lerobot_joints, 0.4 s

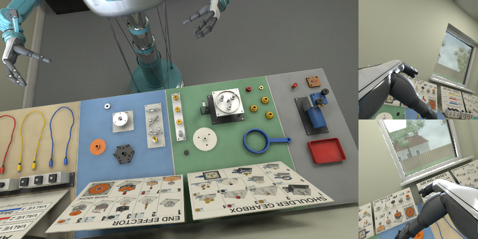R joints -28 21 34 122 73 -33 27, 383 -391 1153, 68 62 -39, 72 -67 19, 96, tips 15 -12 123, 21 106 124, 4 106 125. L joints -7 57 -19 116 -1 16 110, 399 186 1184, 22 -94 -25, -90 -9 -43, 96, tips 15 12 123, 21 -106 124, 4 -106 125. Torso joints 502. Base. Camera 912 25 1734, -33 5 -94, 27 96 -5
{"right_j1.pos": -27.6, "right_j2.pos": 20.8, "right_j3.pos": 34.2, "right_j4.pos": 122.1, "right_j5.pos": 73.4, "right_j6.pos": -33.0, "right_j7.pos": 27.2, "right_grip.pos": 100, "right_thumb_x.pos": 15.0, "right_thumb_y.pos": -12.0, "right_thumb_z.pos": 123.1, "right_index_x.pos": 21.2, "right_index_y.pos": 105.6, "right_index_z.pos": 124.3, "right_middle_x.pos": 4.0, "right_middle_y.pos": 106.3, "right_middle_z.pos": 125.3, "left_j1.pos": -7.3, "left_j2.pos": 57.4, "left_j3.pos": -18.6, "left_j4.pos": 116.1, "left_j5.pos": -1.3, "left_j6.pos": 16.4, "left_j7.pos": 109.6, "left_grip.pos": 100, "left_thumb_x.pos": 15.1, "left_thumb_y.pos": 11.9, "left_thumb_z.pos": 123.1, "left_index_x.pos": 21.2, "left_index_y.pos": -105.6, "left_index_z.pos": 124.3, "left_middle_x.pos": 4.1, "left_middle_y.pos": -106.1, "left_middle_z.pos": 125.3, "t1.pos": 501.7, "forward.pos": 0.0, "left.pos": 0.0, "turn_left.pos": 0.0}

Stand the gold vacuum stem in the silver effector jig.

{"right_j1.pos": -28.2, "right_j2.pos": 20.5, "right_j3.pos": 34.6, "right_j4.pos": 122.8, "right_j5.pos": 73.6, "right_j6.pos": -32.9, "right_j7.pos": 27.0, "right_grip.pos": 100, "right_thumb_x.pos": 15.0, "right_thumb_y.pos": -12.0, "right_thumb_z.pos": 123.1, "right_index_x.pos": 21.2, "right_index_y.pos": 105.6, "right_index_z.pos": 124.3, "right_middle_x.pos": 4.0, "right_middle_y.pos": 106.3, "right_middle_z.pos": 125.3, "left_j1.pos": -8.5, "left_j2.pos": 57.5, "left_j3.pos": -17.6, "left_j4.pos": 116.6, "left_j5.pos": -1.1, "left_j6.pos": 16.7, "left_j7.pos": 109.3, "left_grip.pos": 100, "left_thumb_x.pos": 15.1, "left_thumb_y.pos": 11.9, "left_thumb_z.pos": 123.1, "left_index_x.pos": 21.2, "left_index_y.pos": -105.6, "left_index_z.pos": 124.3, "left_middle_x.pos": 4.1, "left_middle_y.pos": -106.1, "left_middle_z.pos": 125.3, "t1.pos": 501.7, "forward.pos": 70.3, "left.pos": -40.2, "turn_left.pos": -4.8}
